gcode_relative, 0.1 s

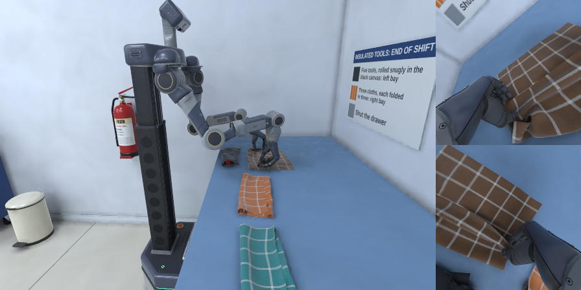R 469 -83 848, -66 10 -74, 75 0 -67, 0, tips 17 40 124, 22 52 126, 4 48 126, -13 47 122, -27 49 109. L 474 152 836, 0 -4 -100, -100 -7 0, 30, tips 15 -24 124, 21 -70 125, 4 -70 125, -13 -70 122, -28 -72 110. Base. Camera 389 -1168 1282, -12 95 -30, 99 11 -4

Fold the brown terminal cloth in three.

T2 G91 G1 X0.0 Y0.0 Z0.0 A0.0 B0.0 C0.0 S30.8
